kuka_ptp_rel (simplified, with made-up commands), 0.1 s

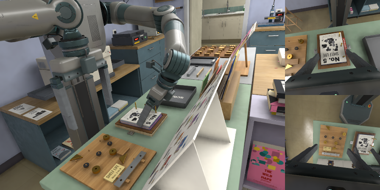R joints 91 66 -90 120 91 -90 53, 504 -370 186, 0 0 -100, 0 100 0, 128. L joints 84 -8 -111 56 -56 83 -120, 529 -132 44, -50 -2 -86, -5 100 0, 116. Torso joints 784. Camera 891 -651 431, -53 73 -42, 83 54 -11

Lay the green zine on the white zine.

L: PTP_REL {A1 0.94, A2 0.35, A3 0.51, A4 0.94, A5 0.36, A6 0.43, A7 0.66}
